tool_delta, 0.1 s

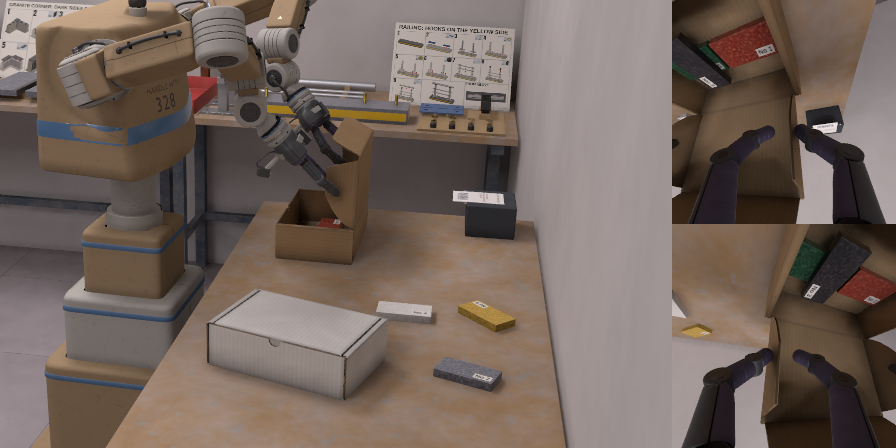R 13 627 1961, 70 71 12, -16 0 99, 22, tips 0 -21 146, 0 18 147. L 43 627 2170, 63 71 -31, 43 0 90, 22, tips 0 20 146, 0 -18 146. Base. Camera 786, 1 34 94, 100 -3 0

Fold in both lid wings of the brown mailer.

R503490493487500487520t500488499i500508500 L504512493513500513519t500512499i500493500 B500500500
